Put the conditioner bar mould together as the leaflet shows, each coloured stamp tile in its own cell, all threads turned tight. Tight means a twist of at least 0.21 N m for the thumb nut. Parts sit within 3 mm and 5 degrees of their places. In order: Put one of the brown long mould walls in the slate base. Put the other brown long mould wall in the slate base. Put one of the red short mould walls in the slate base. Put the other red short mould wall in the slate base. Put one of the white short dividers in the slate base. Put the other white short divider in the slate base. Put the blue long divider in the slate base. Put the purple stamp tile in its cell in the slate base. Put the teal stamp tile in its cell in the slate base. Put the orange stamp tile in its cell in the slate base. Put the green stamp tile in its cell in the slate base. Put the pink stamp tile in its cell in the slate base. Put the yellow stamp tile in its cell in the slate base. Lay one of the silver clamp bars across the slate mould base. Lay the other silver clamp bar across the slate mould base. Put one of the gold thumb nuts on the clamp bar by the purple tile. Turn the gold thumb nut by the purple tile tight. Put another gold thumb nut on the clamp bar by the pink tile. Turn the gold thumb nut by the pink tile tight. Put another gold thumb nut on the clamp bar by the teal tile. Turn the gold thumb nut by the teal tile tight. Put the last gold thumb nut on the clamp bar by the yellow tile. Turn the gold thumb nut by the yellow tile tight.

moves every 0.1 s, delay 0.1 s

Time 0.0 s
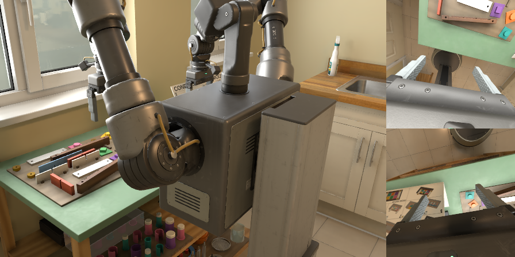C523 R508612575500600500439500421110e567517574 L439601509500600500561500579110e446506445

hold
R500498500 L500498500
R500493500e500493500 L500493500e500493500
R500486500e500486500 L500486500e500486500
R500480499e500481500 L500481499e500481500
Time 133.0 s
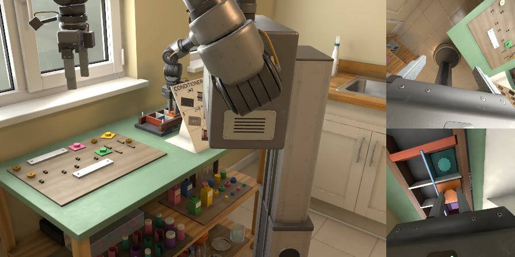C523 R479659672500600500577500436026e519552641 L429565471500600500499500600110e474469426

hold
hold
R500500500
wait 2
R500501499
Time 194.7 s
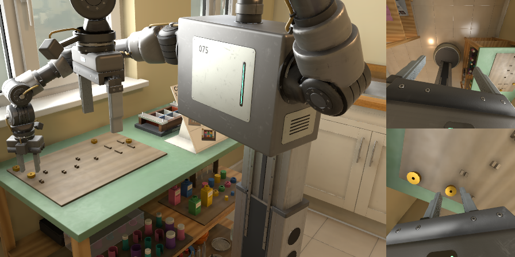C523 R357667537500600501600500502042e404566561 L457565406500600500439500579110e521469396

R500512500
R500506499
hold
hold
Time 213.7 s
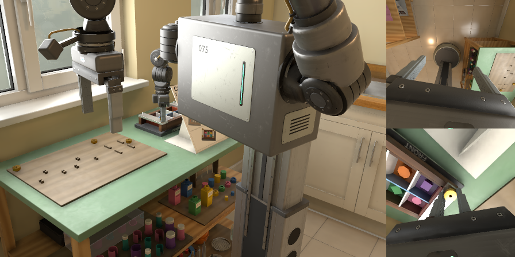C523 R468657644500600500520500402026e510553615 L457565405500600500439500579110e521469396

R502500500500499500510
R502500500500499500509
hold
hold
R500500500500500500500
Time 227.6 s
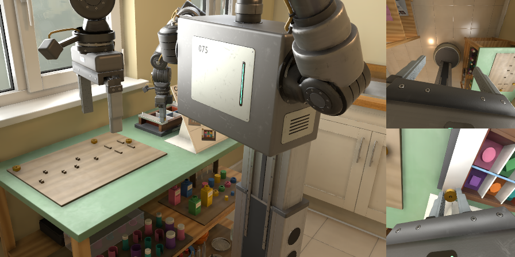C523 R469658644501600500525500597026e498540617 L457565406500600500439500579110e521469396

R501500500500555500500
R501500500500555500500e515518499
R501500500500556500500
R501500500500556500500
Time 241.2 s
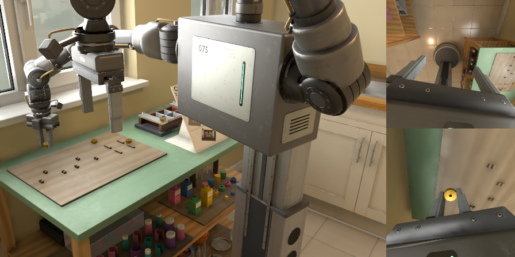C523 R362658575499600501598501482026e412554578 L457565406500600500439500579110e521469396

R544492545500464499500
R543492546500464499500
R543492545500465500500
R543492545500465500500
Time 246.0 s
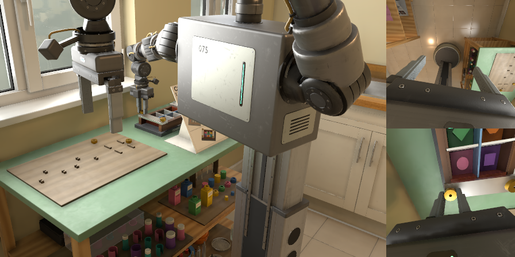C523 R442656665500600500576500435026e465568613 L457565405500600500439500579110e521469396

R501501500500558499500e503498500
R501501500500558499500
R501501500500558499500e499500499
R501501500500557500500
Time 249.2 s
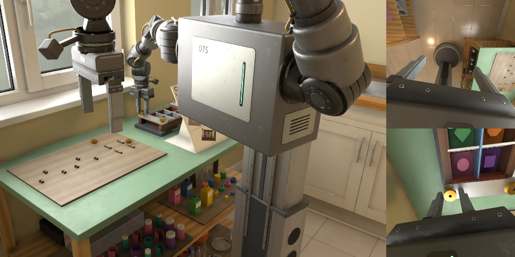C523 R443657665500600500590499456035e468552615 L457565405500600500439500579110e521469396

R501500500500443500500
R500500500500443500500
R500499500500443500500
R500499500500444500500
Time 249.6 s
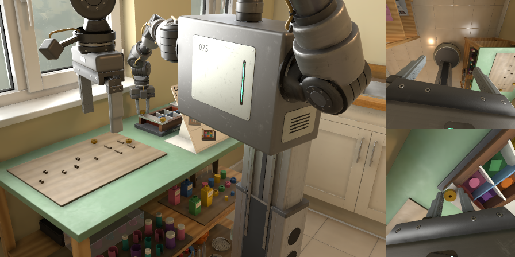C523 R443657665500600500591500541035e468552615 L457565406500600500439500579110e520469396

R500500500500443500500
R500500500500442500500
R500500500500442500500
R500500499500444500500
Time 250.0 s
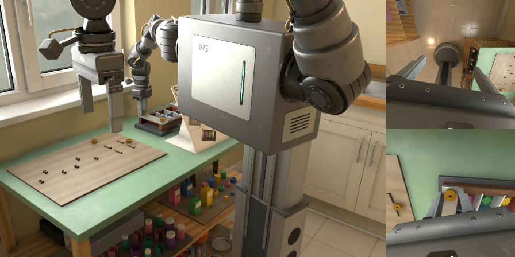C523 R443657665501600500527500596035e468552615 L457565406500600500439500579110e521469396

R500500499499443500500
R501499500499447500485
R500499500500467500500
hold
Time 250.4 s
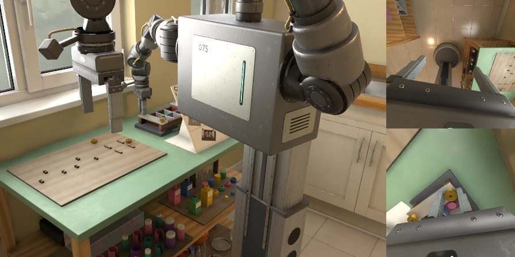C523 R443657665501600500450501587027e468552615 L457565406500600500439500579110e521469396

hold
R500500500500504500500
R500500500500524500492
R500500500500546500500
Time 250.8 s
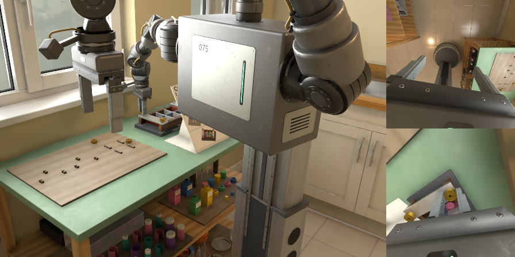C523 R443657665501600500453501588026e467552615 L457565405500600500439500579110e521469396

R500500500500555500500
R500500500501557500500e505516499
R500500500501557500500
R500500500500557501500
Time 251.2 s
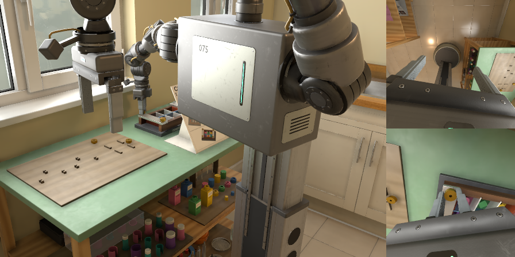C523 R443657665501600500534500594026e469557615 L457565406500600500439500579110e521469396

R500500500501557500500
R500500500501558500500
R500500500500557500500
R500500500500557500500
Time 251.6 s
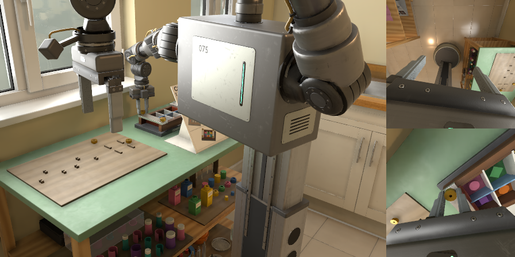C523 R443657665500600500594500534026e469563614 L457565406500600500439500579110e521469396

R501500500501557500500
R501500500500557500500
R501500500500557500500e493504498
R501500500500557500500e499501500
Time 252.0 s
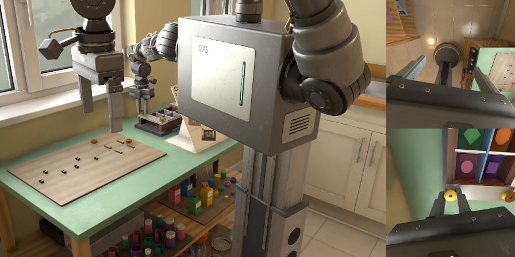C523 R443657665500600499587500450026e465567612 L457565406500600500439500579110e521469396

R501500500500557500500e501500500
R501500500500557499500e499500499
R501500500500557499500e499500499
R501500500500557499500e499500499
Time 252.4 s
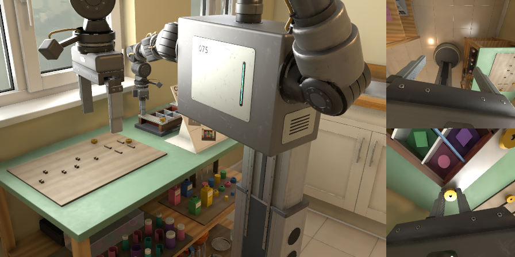C523 R442657665500600500518500402026e465568612 L457565405500600500439500579110e521469396

R501500500500557500500
R501500499500557500500e500501500
R501500499500558499500e501498500
R501500499500558499500e501499500
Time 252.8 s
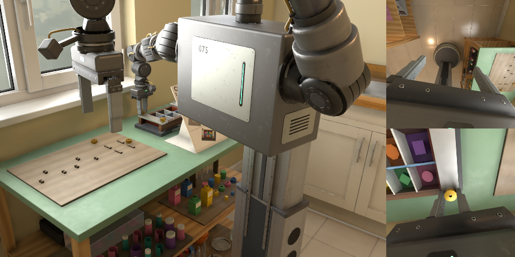C523 R442657665500600500437500423026e465568612 L457565406500600500439500579110e521469396

R501500499500558499500e499501499
R501500499500553500500
R501500499500533500500
hold
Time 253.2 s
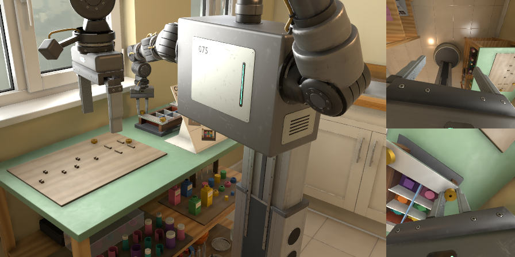C523 R443657665500600500400500492026e465568612 L457565406500600500439500579110e521469396

R501500499500502500500e502499501
Re502499501
hold
R501500499500499499510
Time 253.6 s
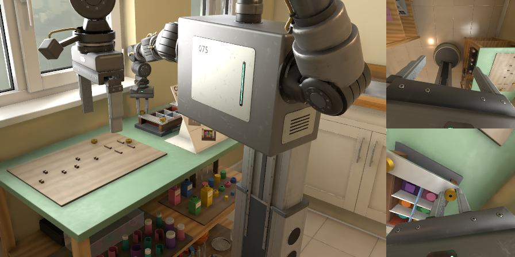C523 R443657665500600500400500497026e465568612 L457565406500600500439500579110e521469396

R501500499500499500509
hold
hold
R500500500500496500500
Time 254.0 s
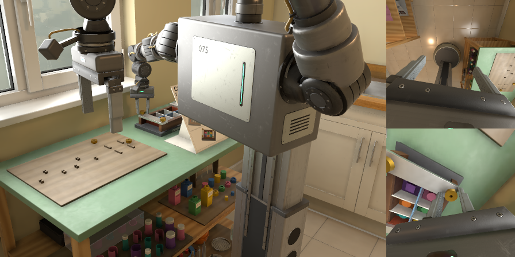C523 R443657665500600500400500497035e465568612 L457565406500600500439500579110e521469396

R500500500500476500500
R500500500500454500500
R500500500500444500500
R500499500500443500500
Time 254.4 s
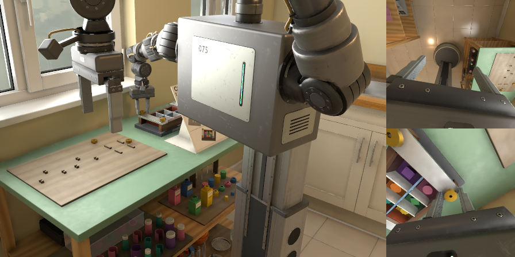C523 R443657665500600500413500451035e467567613 L457565406500600500439500579110e521469396

R500499500500443500500
R500500500500443500500
R500500500500444500500
R500500500500444500500e502482502
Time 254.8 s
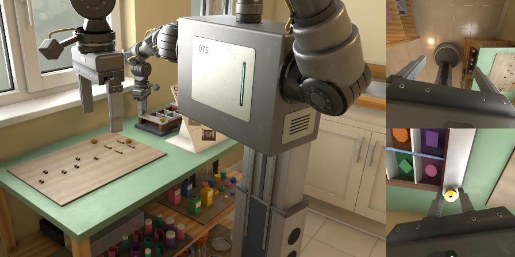C523 R443657665501600500481500402035e469562614 L457565406500600500439500579110e521469396

R500500499500443500500
R500499499500443500500
R500499500499443501500
R500500500499443501500e499495499
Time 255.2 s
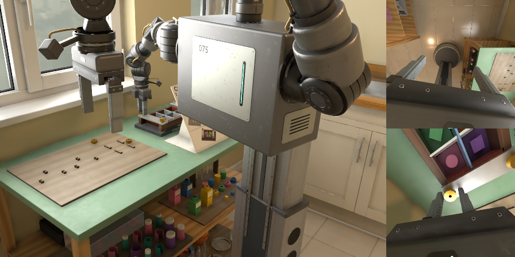C523 R443657665501600500564499423035e469555615 L457565406500600500439500579110e521469396

R500500500500444501500e502500501
R500499501500444500500e501500499
R501499501500443500500e500500500 Le500500500
R500500500500443501500e501501500
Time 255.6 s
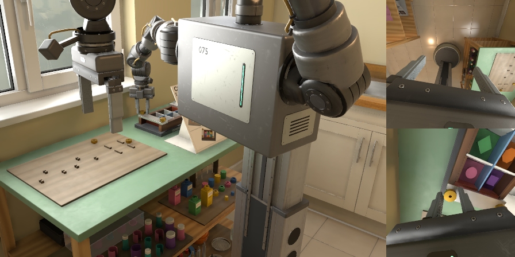C523 R443657665501600499600499498035e468553615 L457565406500600500439500579110e521470397

R500500500500443500500
R500500499500443500500
R500499500500443501500
R501500500500443501500
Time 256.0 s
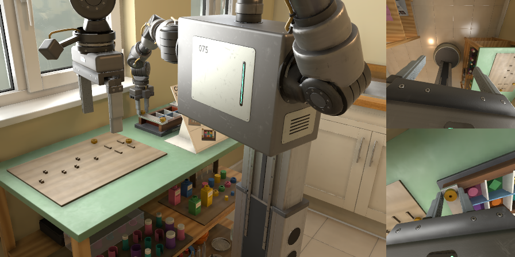C523 R443657665501600500566500575035e467552615 L457565405500600500439500579110e521469396

R500500500500442500500
R500500500500442500500
R500500500500443500500
R500499500500448500485
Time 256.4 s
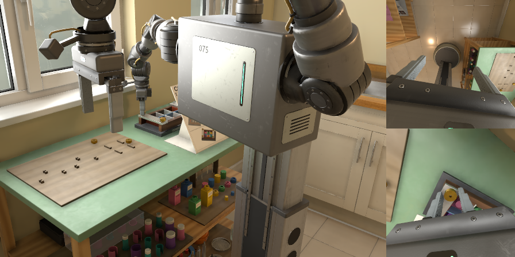C523 R443657665500600500484500599035e468552615 L457565406500600500439500579110e521469396

R500499499500467500500
R500500499500489500500
hold
hold
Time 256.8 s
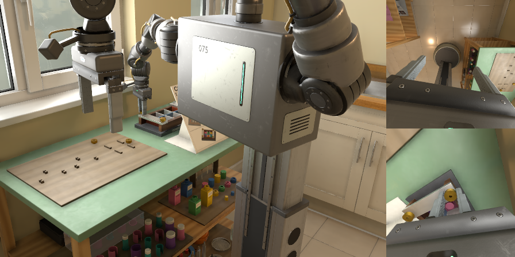C523 R443657665500600500447500585026e468551615 L457565406500600500439500579110e521469396

hold
R501500500500504500492e503505500
R501500500500524500500
R501500500500546500500
R501500500500556500500
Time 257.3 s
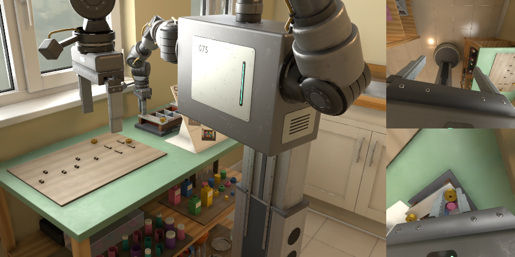C523 R443657665501600500460500592026e468553615 L457565405500600500439500579110e521469396

R500500500500558500500
R500500500500557500500
R500500500500557500500e499517497
R501500500501557500500
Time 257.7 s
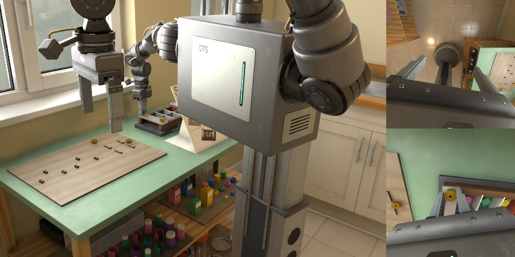C523 R443657665500600500544500590026e469559615 L457565405500600500439500579110e521469396

R501500500501557500500
R501500500500557500500
R501500500500557500500e488513495
R501500500500557500500
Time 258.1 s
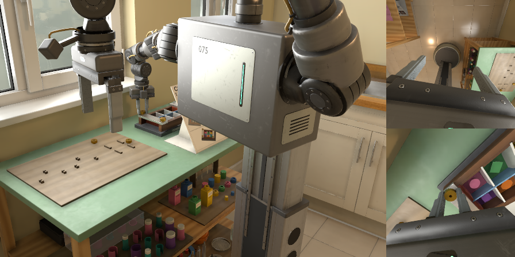C523 R443657665500600500597500524026e468565614 L457565406500600500439500579110e521469396

R501500500500557499500e494503497
R501500500500557499500
R501500500500556499500e500500499
R501500500500557499500
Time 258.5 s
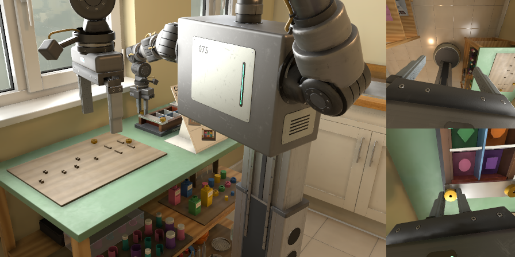C523 R443657665500600500581500441026e464568612 L457565405500600500439500579110e521469396

R501500500500557499500e500500498
R501500500500557499500
R501500500500557500500e501499500
R501500500500557500500e505498501
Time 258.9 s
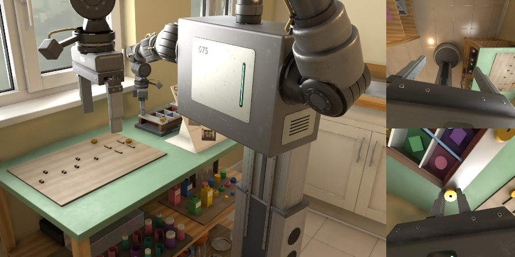C523 R443657665500600499507499400026e463569612 L457565405500600500439500579110e521469396

R501500500500558499500e503498500
R501500500500557499500
R501500500501557499500e500501499
R501500499501557499500e505500501
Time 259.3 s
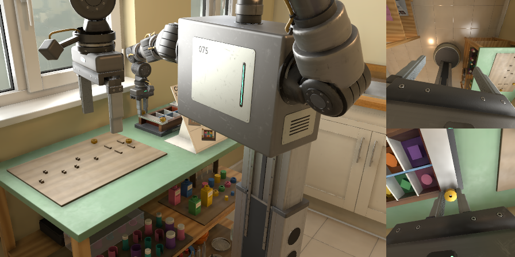C523 R443657665500600499428499431026e463568612 L457565405500600500439500579110e521469396

R501500500500554500500e502499500
R501500500500533500500
R501500500500511500500
hold
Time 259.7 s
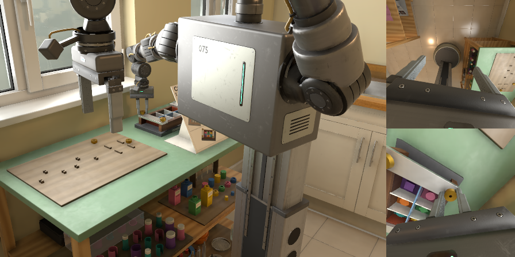C523 R443657665500600500400500495026e464568612 L457565405500600500439500579110e521469396

hold
R501500499500499500510
R501500499500499500509
hold
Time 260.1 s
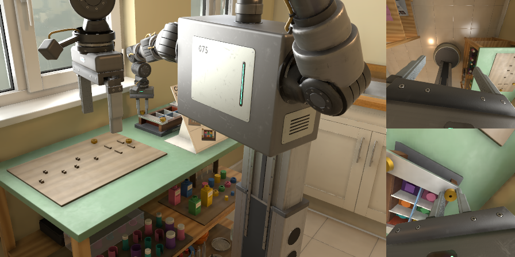C523 R443657665500600500400500497026e465568612 L457565406500600500439500579110e521469396

hold
R499500500500496500500
R499500500500476500500e496501499
R500500500500454500500e499501500
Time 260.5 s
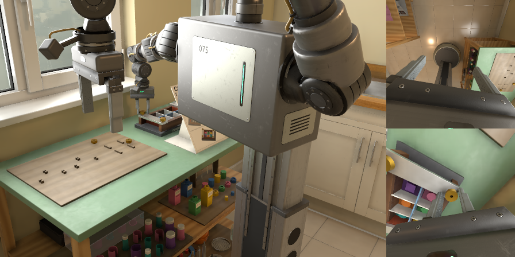C523 R443657665500600499400500494035e465568612 L457565405500600500439500579110e521469396

R501500500500445500500e500500500
R501499500500443500500e500500500
R500499500500443500500e500500500
R500500500500442500500e499501500
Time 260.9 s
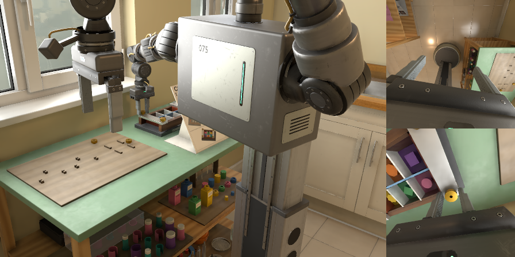C523 R443657665500600500432500426035e464568612 L457565406500600500439500579110e521469396

R500499500500443500500e499500500
R500500499499442500500e499499500
R500500499499443500500e500499499
R500499500500442500500e500500500
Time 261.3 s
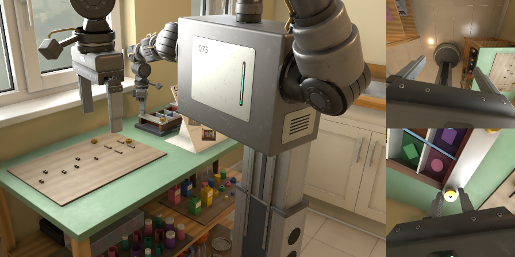C523 R443657665501600499513499401035e464568612 L457565406500600500439500579110e521469396

R500499500500444501500e500501500
R500500500500444500500e500501500
R500500500500443500500e500500500
R500500500500442500500e500500500
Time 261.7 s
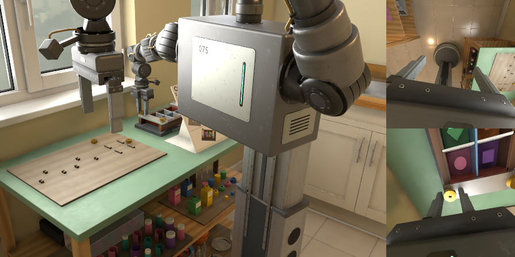C523 R443657665500600500584499446035e464569612 L457565406500600500439500579110e521469396

R500500500500443500500e500500500
R500500500500443501500e502501500
R500499500500443501500
R501500500500443500500
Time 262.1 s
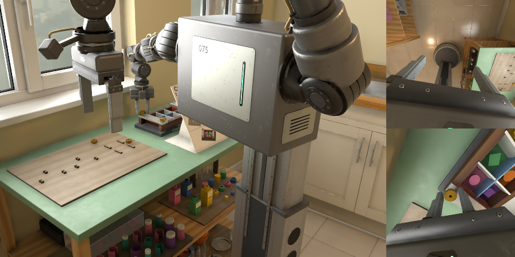C523 R443657665500600500595500531035e464569612 L457565406500600500439500579110e521469396

R501500500500442500500
R500500500500443500500
R500499500500443500500
R500499500499444500500
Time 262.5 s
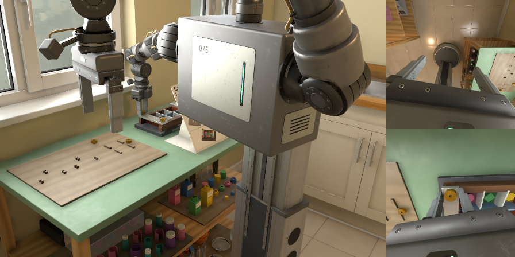C523 R443657665500600500537500593035e468564614 L457565406500600500439500579110e521469396

R501500500499443500500e501488501
R501500500500447501485
R500500500500468501500
R500499499500489500500
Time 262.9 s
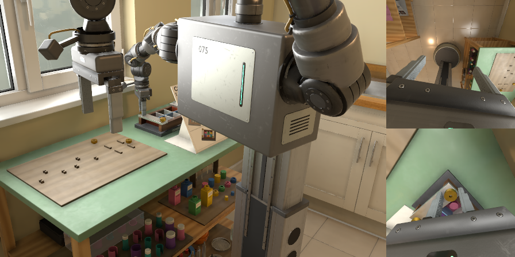C523 R443657665500600500456501590035e469559615 L457565406500600500439500579110e521469396

hold
R500499499500504500500
R500499499500525500492
R500500499500547500500e498515498
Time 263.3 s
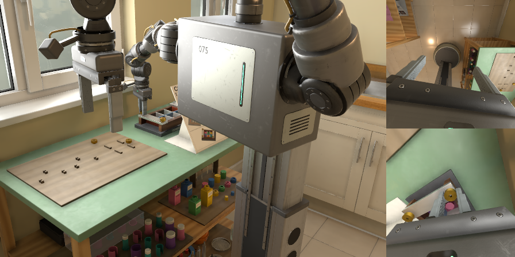C523 R443657665500600500448500586026e470558615 L457565406500600500439500579110e521469396

R500500500500555500500
R500500500500557500500
R500500500501558500500
R500500500501558500500
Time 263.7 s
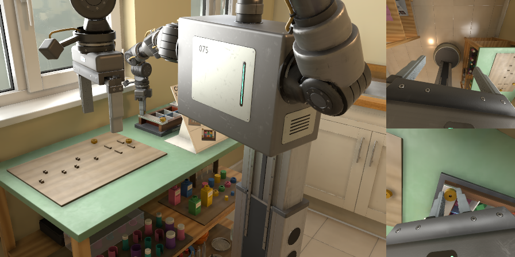C523 R443657665500600499522501597026e468564614 L457565405500600500439500579110e521469396

R500500500500557500500e488512495
R500500500500558500500
R500500500500558500500e494504498
R500500501500557499500e501499499
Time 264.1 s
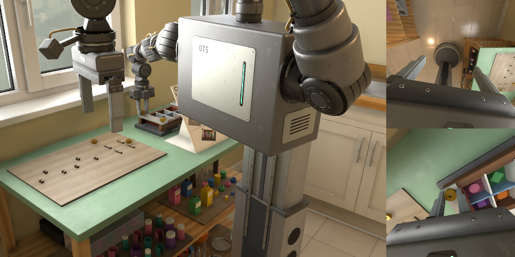C523 R443657665500600499589500545026e464568612 L457565405500600500439500579110e521469396

R501500501500557499500
R501500501501558499500e500500500
R501500501501557499500e503498501
R501500501500556499500e500498499
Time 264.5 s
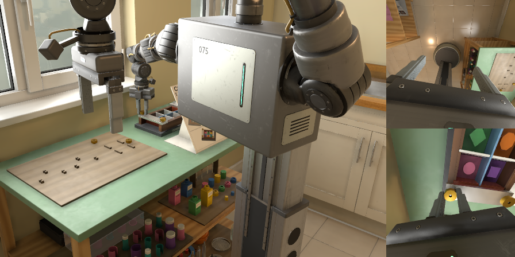C523 R442657665500600499591500459026e465568612 L457565405500600500439500579110e521469396

R501500500500557499500
R502500500500557499500e499500500
R502500500500557499500e504498500
R502500500500557500500e502500500
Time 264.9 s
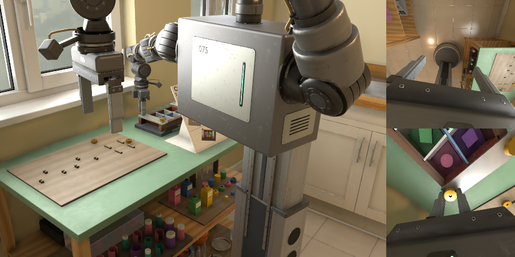C523 R442657665500600500529500404026e464568612 L457565405500600500439500579110e521469396

R502500500500557499500e499501498
R502500499500558499500
R502500499500557499500e499500499
R502500499500557500500e504499501
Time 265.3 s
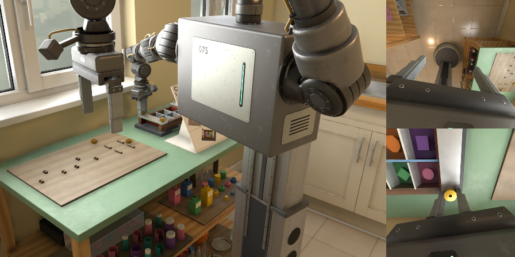C523 R442657665500600500445500417026e464569612 L457565406500600500439500579110e521469396

R502500499500556500500e502501500
R502500499500554499500e499500500
R502500499500533499500
R501500498500512500500
